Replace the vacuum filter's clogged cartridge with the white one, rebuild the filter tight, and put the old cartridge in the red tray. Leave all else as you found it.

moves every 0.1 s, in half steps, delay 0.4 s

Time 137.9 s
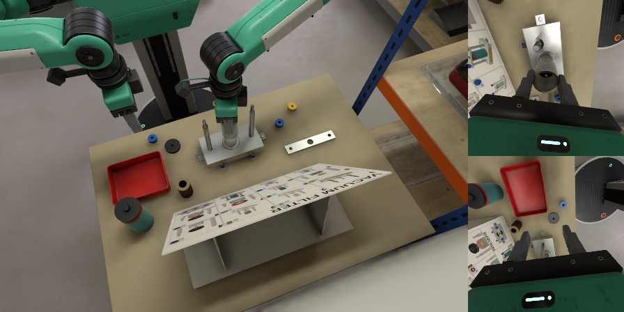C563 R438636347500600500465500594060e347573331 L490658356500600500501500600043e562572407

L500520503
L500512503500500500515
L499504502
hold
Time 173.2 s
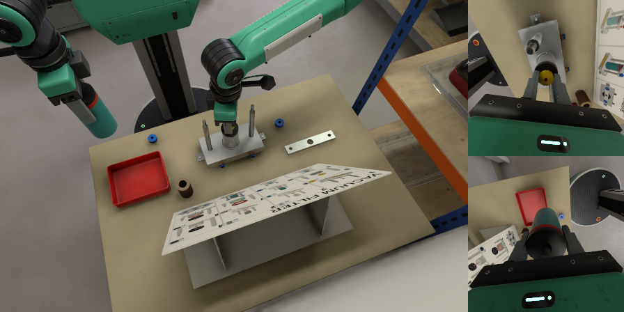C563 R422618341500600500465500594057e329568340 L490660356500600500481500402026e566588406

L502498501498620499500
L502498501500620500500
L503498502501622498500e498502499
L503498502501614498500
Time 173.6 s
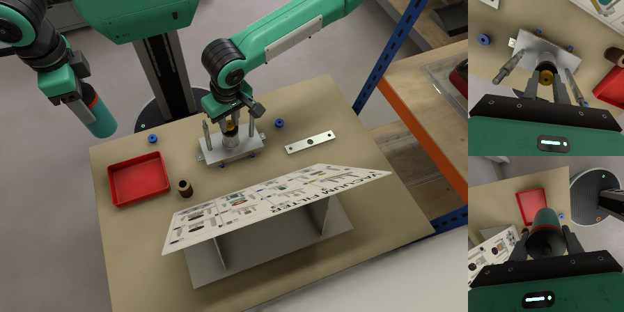C563 R422618341500600500465500594057e329568340 L490660356500600500411500454026e567590406

L503498502498574499500
L502498501498530499500
hold
hold
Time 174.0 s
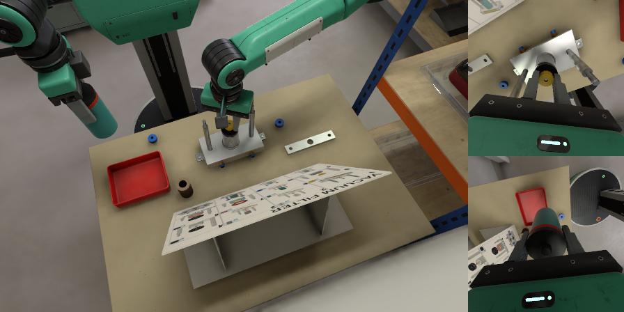C563 R422618341500600500465500594057e329568340 L490660356500600500407500538026e567591407

L502498501500518500500
L502498501500532500500
L502498501500524500500
L502498501498512499500
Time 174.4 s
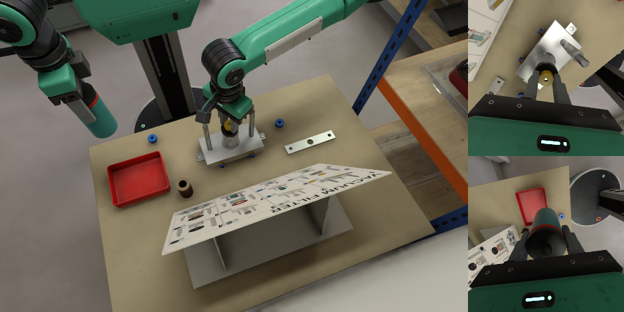C563 R422618341500600500465500594057e329568340 L490660356500600500425500566026e567591407

hold
hold
L502498501498502499515
hold
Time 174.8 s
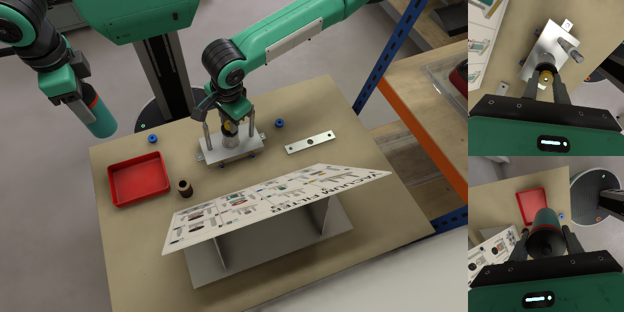C563 R422618341500600500465500594057e329568340 L490660356500600500434499575025e567592407

hold
hold
L500496503
L500480503
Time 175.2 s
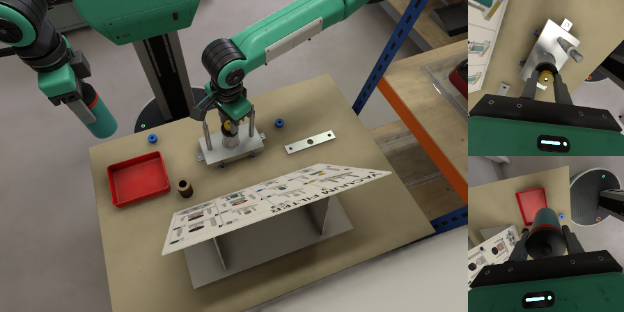C563 R422618341500600500465500594057e329568340 L490660356500600500436500576040e567592407

L499458504500498500500
L502436507500494500500e500466507
L508422509500486500504e502460514
L520424513500474500500e511460528
R502498504 L531436519500460500500
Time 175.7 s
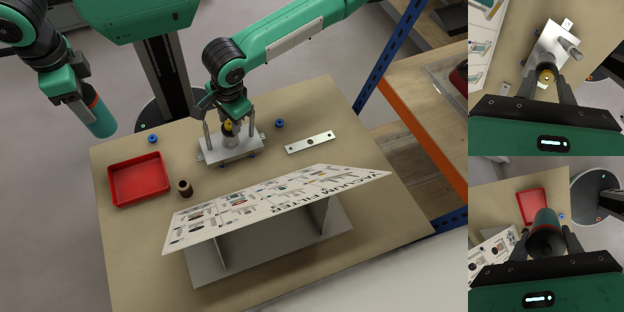C563 R422618341500600500465500594057e329568340 L490659356500600500436500577040e567591407

R520496507 L545458527500442500500
R543498513498498499500 L555478534500428500500
R568498516 L564492538500418503500
R584498521 L567496538499414502500e532500570
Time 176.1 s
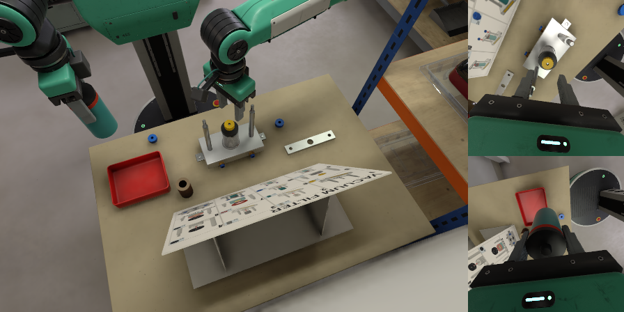C563 R422618341500600500465500594057e329568340 L492644357500600500428501569044e568583411

R596498525 L568498539500414500500e530496573
R602500527 L565498540500414500500
R604500529e610482491 L565498540500412500500
R605500527e612484497 L565496540500410500500
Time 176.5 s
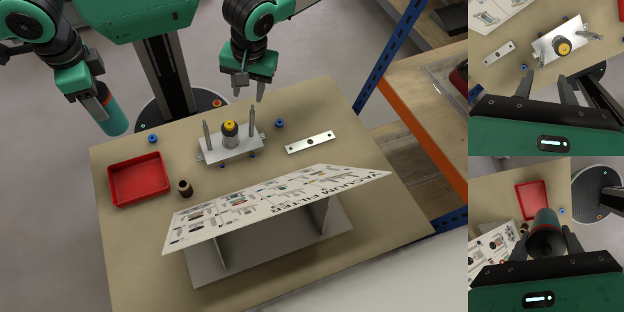C563 R430618343500600500465500594057e337566337 L504638363500600500403500525044e575581423

R605498527e612490502 L565496540500410500500
R605500527e612496507 L565496540500412500500
R605500527e610498513 L564496538500414500500
R602500525e605502517 L564496538500412500500
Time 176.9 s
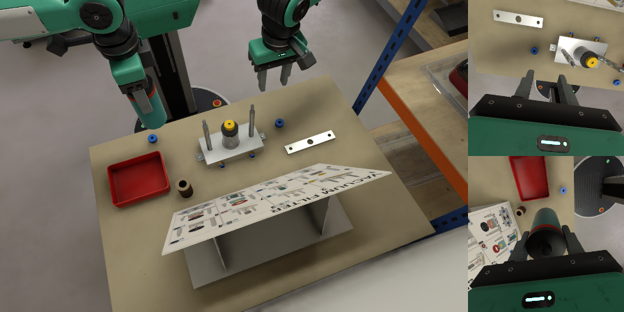C563 R452618348500600500465500594057e360562333 L518638370500600500408500462044e582581439

R583506520e585508517 L564496538500412500500
R561518516e566514512 L561496539500414500500
R536532509e542518504 L553496533500426500500
R516540505 L543494525500440500500
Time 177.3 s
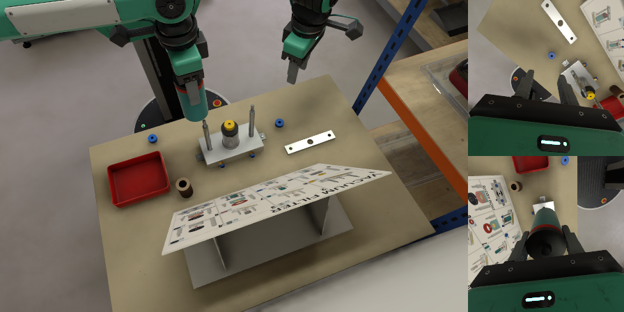C563 R475619353499600500465500593057e384560335 L533638378500600500451500413044e586585456

R503538502 L533496520500456500500
R499528502 L522498514501472498500
R497516500 L510498510
hold
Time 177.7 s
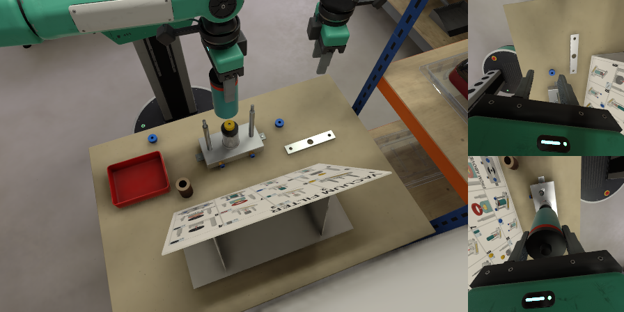C563 R490623357500600500465500594057e398562337 L547637386500600500511500401044e587589470

L497498500500500500500
L497498500
hold
hold
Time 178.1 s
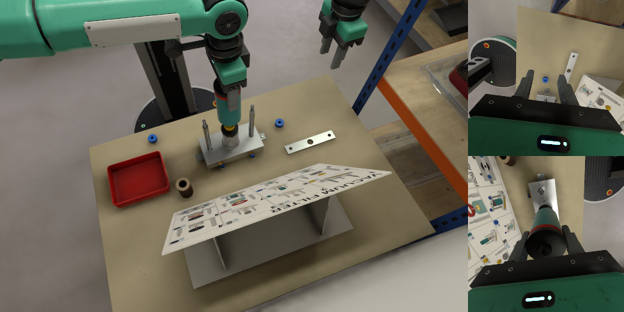C563 R491630357500600500465500594057e400565336 L553637389500600500533500406044e587591475

R494496501 L496496502
L494496501
hold
hold
hold
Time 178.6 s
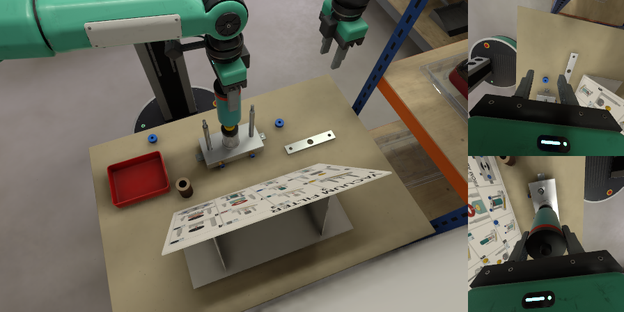C563 R491630357500600500465500594057e400565336 L553637389500600500534500406044e587591475

R497514500
R497534500
R496550502
R496558502
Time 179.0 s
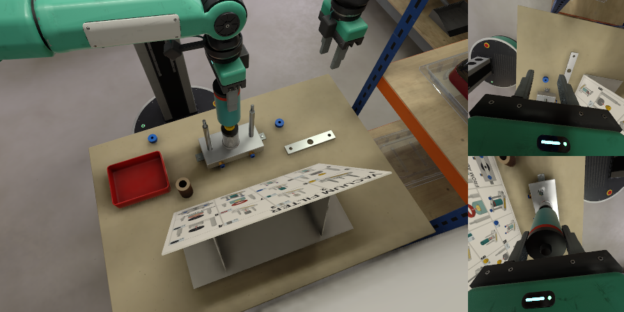C563 R491630357500600500465500594057e400565336 L553637388500600500533500406044e587591475

R496564502 L496498502
R497566500
R497562500
R496558502
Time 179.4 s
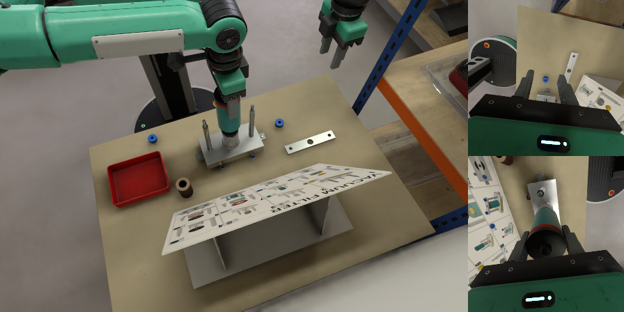C563 R491639357500600500465500594057e400569335 L553637388500600500533500406044e587591475

R496548502
R497538500
R497524500e509508502
R496512502e506504502
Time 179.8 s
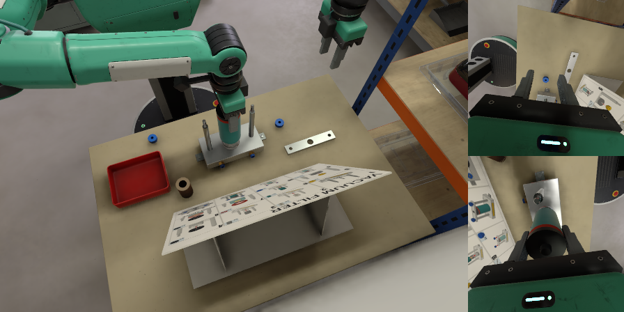C563 R491653356500600500465500594057e402576333 L553637389500600500533500406044e587591475

R498502503
hold
R497498500
hold
